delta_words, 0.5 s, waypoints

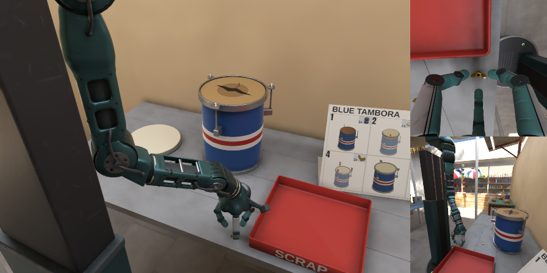R 57 788 686, 0 100 0, -86 0 -50, 43, tips 0 -30 152, 26 15 153, -26 15 153. Base. Camera 831, -2 55 83, 100 4 0

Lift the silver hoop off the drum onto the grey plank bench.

R right 21 up 44 away 69 tipaway 2 ccw 10 tipright 4 close 10t500505499i493496498m507496498 B500500500
